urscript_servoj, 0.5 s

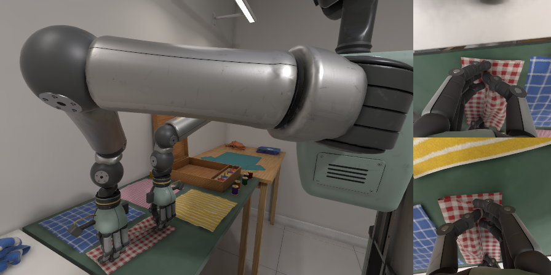R joints 94 -5 -120 73 -62 12 -1, 531 57 19, 0 0 -100, -99 15 0, 0, tips 0 -11 140, 23 -7 142, 0 5 147, -23 -2 144. L joints 98 33 -125 90 -60 7 -42, 554 237 19, -2 0 -100, 99 -15 -2, 0, tips 0 9 141, 23 6 142, 0 -7 147, -23 2 144. Torso joints 730. Base. Camera 114 557 437, 45 -88 -16, -88 -47 5
servoj([1.6409, -0.0947, -2.0923, 1.2795, -1.0793, 0.2137, -0.0104]) # right
rq_move(255) # right
set_thumb([0.000, -0.011, 0.140]) # right
set_index([0.023, -0.007, 0.142]) # right
set_middle([0.000, 0.005, 0.147]) # right
set_ring([-0.023, -0.002, 0.144]) # right
servoj([1.7094, 0.5819, -2.1784, 1.5708, -1.0497, 0.1264, -0.7350]) # left
rq_move(255) # left
set_thumb([0.000, 0.009, 0.141]) # left
set_index([0.023, 0.006, 0.142]) # left
set_middle([0.000, -0.007, 0.147]) # left
set_ring([-0.023, 0.002, 0.144]) # left
set_torso([0.730])
set_base([0.000, 0.000, 0.0000])

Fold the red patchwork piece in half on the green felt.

servoj([1.6402, -0.0935, -2.0926, 1.2805, -1.0822, 0.2140, -0.0071]) # right
rq_move(173) # right
set_thumb([0.000, -0.030, 0.145]) # right
set_index([0.023, 0.028, 0.146]) # right
set_middle([0.000, 0.029, 0.147]) # right
set_ring([-0.023, 0.027, 0.147]) # right
servoj([1.7096, 0.5848, -2.1796, 1.5711, -1.0517, 0.1258, -0.7335]) # left
rq_move(175) # left
set_thumb([0.000, 0.030, 0.145]) # left
set_index([0.023, -0.027, 0.147]) # left
set_middle([0.000, -0.028, 0.146]) # left
set_ring([-0.023, -0.028, 0.147]) # left
set_base([0.000, 0.000, 0.0003])
